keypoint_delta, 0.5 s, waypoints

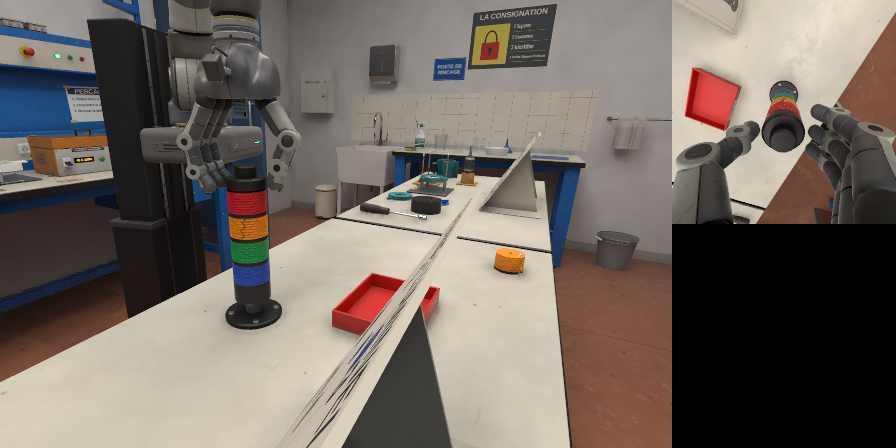R -133 88 531, 0 100 0, -99 0 11, 66, tips 0 -45 176, 30 43 178, 0 44 178, -30 44 178. Base. Camera 1191, 0 29 96, 100 -1 0

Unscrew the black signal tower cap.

R501500500463500456535500545t500507500i500491500m500492500r500491500 B500500500
